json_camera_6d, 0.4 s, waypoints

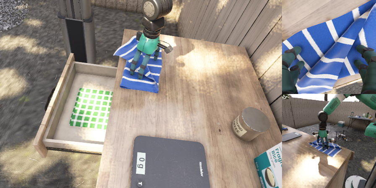R 15 -119 802, -14 61 78, -49 65 -59, 116, tips 18 -66 146, 18 66 147, -18 66 146, -18 -66 146. Camera 863, 14 -60 -78
{"arm": {"position": [0.015, -0.119, 0.802], "rotation": [0.862, 0.463, -0.205, -0.487, 0.646, -0.588], "gripper": 0.116, "thumb": [0.018, -0.066, 0.146], "index": [0.018, 0.066, 0.147], "middle": [-0.018, 0.066, 0.146], "ring": [-0.018, -0.066, 0.146]}}

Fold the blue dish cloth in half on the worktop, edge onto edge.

{"arm": {"position": [0.013, -0.126, 0.794], "rotation": [0.852, 0.468, -0.236, -0.514, 0.657, -0.552], "gripper": 0.107, "thumb": [0.018, -0.059, 0.146], "index": [0.018, 0.060, 0.147], "middle": [-0.018, 0.060, 0.146], "ring": [-0.018, -0.059, 0.146]}}
